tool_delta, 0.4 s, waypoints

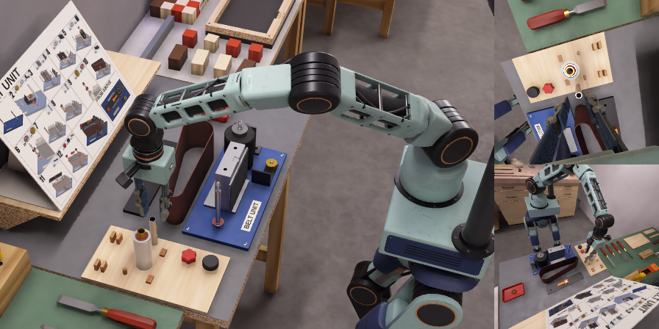R -164 1282 1135, 1 100 2, -95 1 30, 35. Base. Camera 1400, 2 71 71, 100 -3 0

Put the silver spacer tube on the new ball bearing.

R502506542499502500500 B500500500
